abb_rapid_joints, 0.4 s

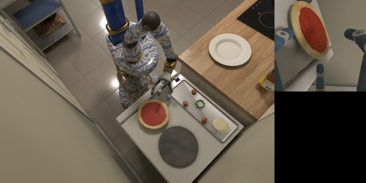R joints -18 30 16 136 85 -81 43, 478 -17 81, 62 -74 -26, -57 -65 50, 102, tips 0 -62 147, 50 29 147, -50 29 147. Torso joints 463. Base. Camera 869 -254 1135, -42 11 -90, 47 88 -11
MoveAbsJ [-18.3,29.7,15.9,136.4,84.6,-81.0,43.2], vmax, fine, tool0;
g_MoveTo 102.4;
Set_thumb [0.0,-61.9,147.4];
Set_index [50.2,28.7,147.3];
Set_middle [-50.2,28.8,147.3];
Set_torso [462.5];
Set_base [0.0,0.0,0.0];

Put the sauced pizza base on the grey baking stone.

MoveAbsJ [-18.0,31.4,15.3,136.1,83.4,-80.8,44.4], vmax, fine, tool0;
g_MoveTo 109.4;
Set_thumb [0.0,-63.5,146.6];
Set_index [54.2,31.6,146.2];
Set_middle [-54.2,31.6,146.2];
Set_base [0.1,-0.1,0.0];
